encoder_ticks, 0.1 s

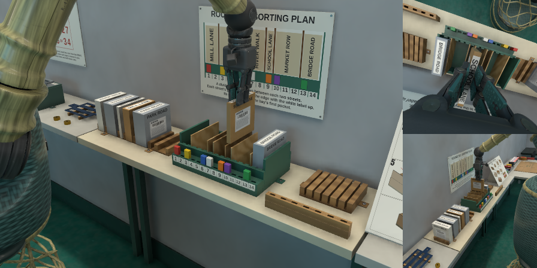R joints 155 11 12 105 -18 -54 0, 711 -202 239, 0 0 -100, -29 96 0, 13. Torso joints 510. Base. Camera 47 -1018 585, 50 77 -40, 83 -55 -3
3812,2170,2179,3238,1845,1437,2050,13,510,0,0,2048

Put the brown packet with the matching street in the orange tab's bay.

3809,2172,2177,3239,1844,1440,2048,10,510,0,0,2048
